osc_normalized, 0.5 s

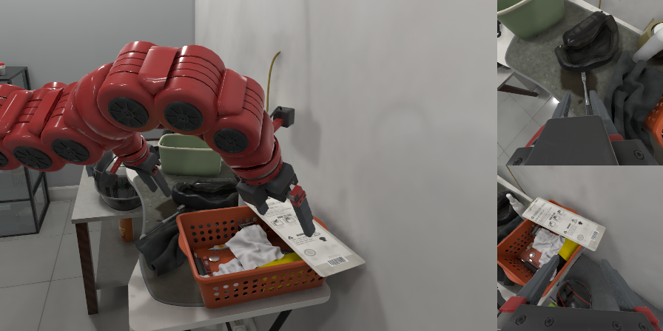R 684 -334 223, 48 31 -82, 54 -84 -1, 80. L 518 58 94, 38 37 -85, 69 -73 -1, 36. Camera 458 -801 525, 30 87 -39, 95 -30 6

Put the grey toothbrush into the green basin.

[-0.001, -0.004, -0.003, 0.000, 0.000, 0.000, -1.00, -0.125, -0.228, -0.188, 0.018, -0.031, 0.044, 0.10]
